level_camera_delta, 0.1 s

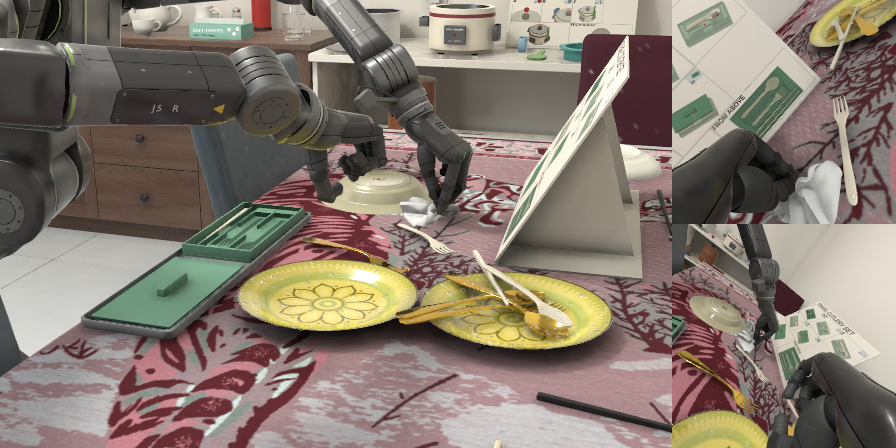R 13 310 1048, 22 94 27, 60 -34 72, 9, tips 18 30 106, 18 64 108, 7 44 74, -10 41 66, -22 39 60. L 160 419 1336, 0 100 0, -82 0 57, 0, tips 16 -47 124, 25 -53 127, 5 -41 122, -10 -43 56, -22 -42 51. Base. Camera 1197, 0 32 95, 100 1 0

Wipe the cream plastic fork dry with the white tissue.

R500500500500500500499t500500499i500500500m500500499r500500500l500500500 L500500500500500500526t500527502i502476501m501460506r500503505l501502506 B500500500
